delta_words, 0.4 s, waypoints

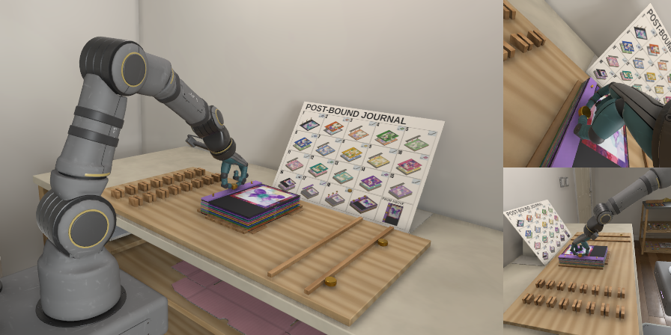R -29 364 1051, -2 100 -1, 74 2 67, 8, tips 15 25 90, 16 54 91, 5 38 53. Base. Camera 1254, 1 28 96, 100 -5 0

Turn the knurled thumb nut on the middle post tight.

R left 1 up 1 near 1 cw 55 tipright 1 close 8t502517491i502484491m500500500 B500500500
